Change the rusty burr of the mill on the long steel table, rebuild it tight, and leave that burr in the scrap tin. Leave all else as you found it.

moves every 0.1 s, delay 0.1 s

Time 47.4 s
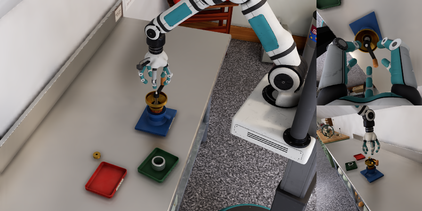C541 R499775606500600500516500599072t500456647i542486647m526536647r474535647l458486647e569649569

R504503502500514500500
R502501501500506500500
hold
hold
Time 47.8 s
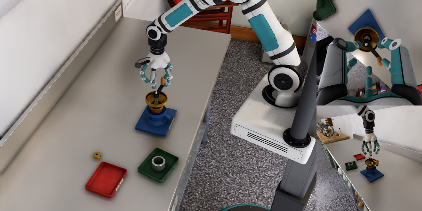C541 R500776607501600500533500594072t500456647i542486647m526536647r474535647l458486647e569649569

R502499500
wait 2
R502511500
R502524500
R502533500
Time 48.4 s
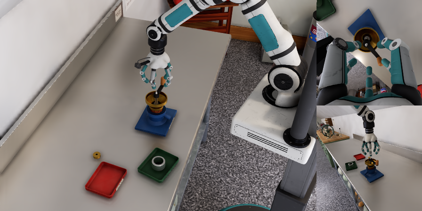C541 R500778607500600500533500594072t500456647i542486647m526536647r474535647l458486647e568649570

R501534501
R502527501
R502517500
R502507500
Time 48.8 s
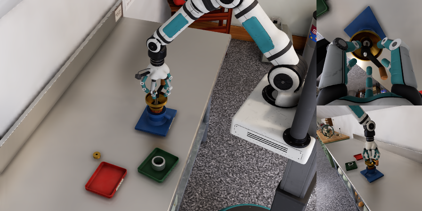C541 R500792607501600500533500594072t500456647i542486647m526536647r474535647l458486647e562655573

hold
hold
Rt500502500i498501500m499498500r501498500l502501500
Rt500506500i494502500m497496500r503495500l506502500
Rt500509500i491503500m495493500r505493500l509503500
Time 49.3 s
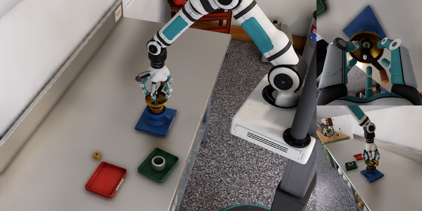C541 R500794607501600500533500594071t500456647i542486647m526535647r474535647l458486647e561656574

Rt500510500i490504500m494491500r506491500l510504500
Rt500510500i489504500m493491500r507491500l511504500
Rt500500499i489504500m493490500r507491500l511504500
Ri489503500m493490500r507491500l511504500
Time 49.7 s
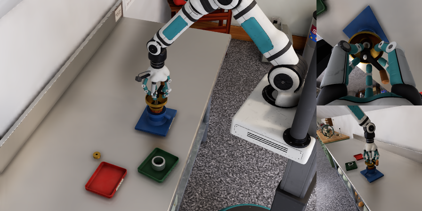C541 R500794607500600500533500594051t500465648i531490647m519527647r481526647l469490647e561656574

Rt500498499i489503499m493490499r507490499l511504499
Ri488504499m494493500l512504499
Rt500506498i494502496m495496496r505495496l506502496
Rt500516495i486505490m489487490r512488490l514504490
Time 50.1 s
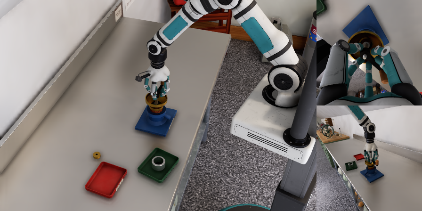C541 R500794607500600500533500594039t500462647i518494647m514517648r486517648l482495647e561656574

Rt500524490i479506483m483479481r518480482l521506483
R501497500t500524489i479505484m482480482r518480482l521505484
R502490501t500521490i480503486m482486486r518485486l520502487
R502480501i480501487l520500487
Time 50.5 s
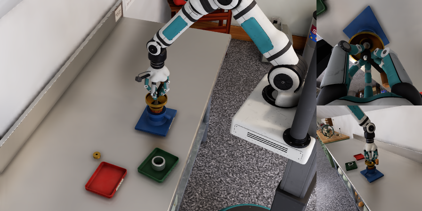C541 R500794607501600500533500594029t500468646i513498642m513511643r487511643l487498642e561656573

R502469503m482487487r518487487l520499487
R503465506i480500487m481488487r519487487
R507479519l520498488
R511498533
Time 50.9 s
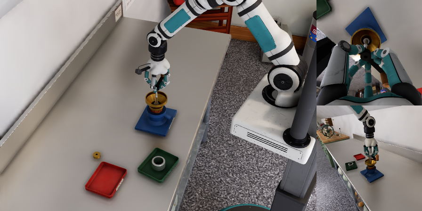C541 R500783608500600500533500594029t500468645i513498642m513511643r487511644l487498642e566651571

R513515543t500521489i479498487m480488486r520488486l521496487
R513524546
R514529545i479497487m479489486r521489486l521495487
R514531543
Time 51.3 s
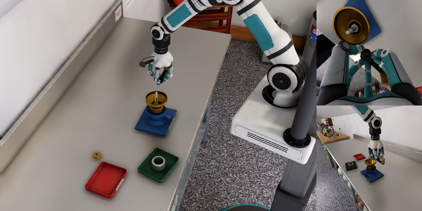C541 R505787624501600500533500594029t500468645i513498642m513511643r487511644l487498642e566656580

R513534541
R512537539i479496487m478490487r522490486l521494487
R511539535
R510540531i478495487r523490486l521493487
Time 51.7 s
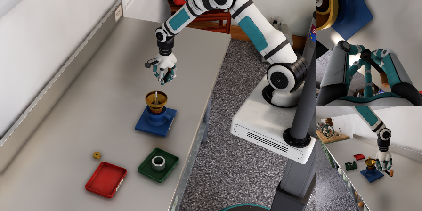C541 R510802642501600499533500594029t500468645i513498642m513511643r487511644l487498642e563668593

R508536522
R505529513i478494487m477491486r523491486l522492487
R502515505
R501504501t500522489i478493487m476492486r524492486l522491487
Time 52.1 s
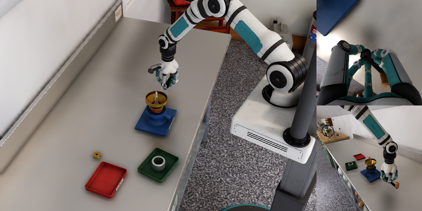C541 R513818653501600499533500594029t500467645i513497642m513511644r487511644l487497642e561681602

hold
hold
Ri477492487r525493486l522490488
Ri477491486m475493486l522489487
hold
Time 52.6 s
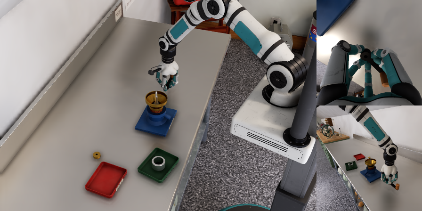C541 R513820653500600500533500594029t500467645i513497643m513511644r487511644l487497643e560682602

Rr526494486l522488487
hold
Rt500523488i478491487m474494486r527494486l522487487
hold
R500499499
hold
R501498499
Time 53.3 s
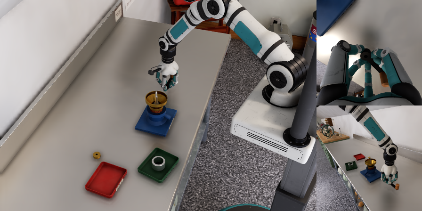C541 R512820653500600500533500594029t500467645i513497643m513511644r487511644l487496643e560682602

Rm473495486r527495485
hold
R501504500
R501512500
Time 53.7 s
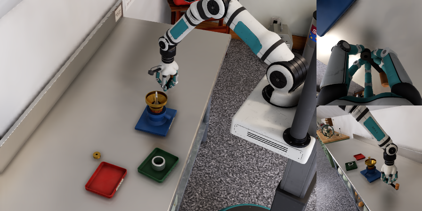C541 R512819653500600500533500594029t500467645i513497643m513511644r487511644l487496643e560682602

R501519499
R501522499
R501520500
R501514500
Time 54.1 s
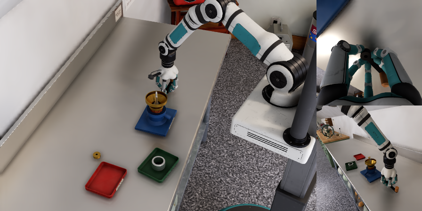C541 R512827653501600500533500594029t500467645i513497643m513511644r487511644l487496643e559688604

R501507500
Rt500524487m473494485
hold
hold
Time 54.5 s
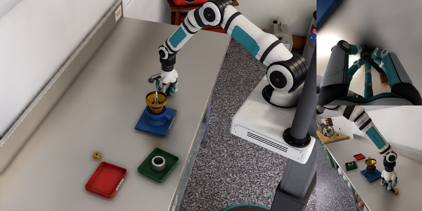C541 R512831653500600500533500594029t500467645i513497643m513511644r487511644l487496643e558691605

Rt500513494i488496494m488493493r512494493l512495494
Rt500500501i499500500m500499500r500499500l501500500
Rt500499500i501500500m500501500r500501500l499500500
Rl500499500
R501500499t500500499i500499499m499501499r501501499l500499499
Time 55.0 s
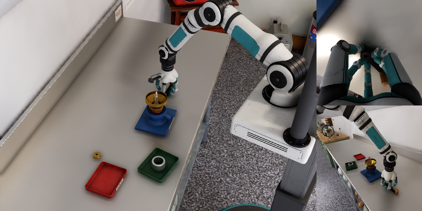C541 R512831653500600500533500594033t500465646i515498643m515512644r485512644l485497643e558691605

R501498499t500499500i501499500m499501500l500498500
R501491499t500495500i505497500m502505500r498505500l495496500
R501481500t500489501i516492502m507516501r493515501l484492502
R501466500t500486501i523490503m512524501r488525502l474490502
R501455499t500487501i522492503m511520502l476492503
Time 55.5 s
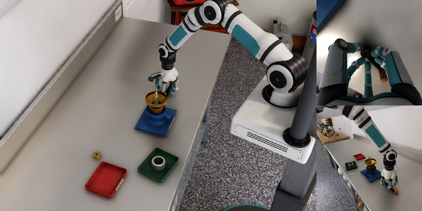C541 R512828653500600500533500594044t500460645i521495643m517518644r483517644l480493644e559688604

R500449497t500489500i518494501m509514501r491515501l482495501
R499448493t500489500i514495501m506510501r493509501l487496501
R497449487t500489500i513496500m506509500r494509500l488497500
R496451480t500489500i512496500m506509500r494509500l489496500
